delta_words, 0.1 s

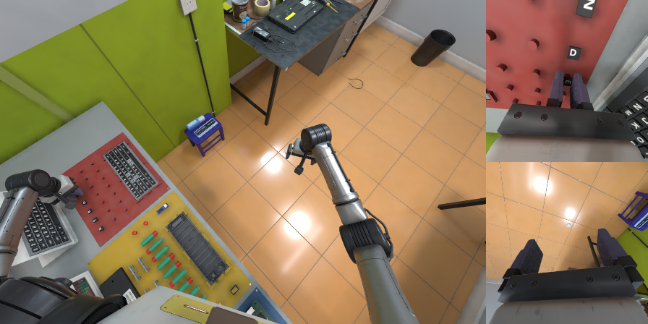R 239 714 300, 0 100 0, -97 0 26, 94. L -673 746 153, 0 100 0, -72 0 -70, 15. Camera 772, 0 93 36, 100 0 0

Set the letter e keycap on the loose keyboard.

R right 0 L right 14 up 9 away 3 close 6
